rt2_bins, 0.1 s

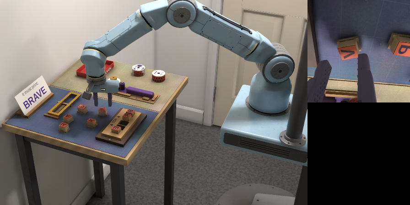R 620 291 51, 0 0 -100, 94 35 1, 38. Base. Camera -117 1535 991, 32 -77 -55, -92 -39 0

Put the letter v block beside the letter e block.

0 128 128 126 128 128 128 121 128 128 128
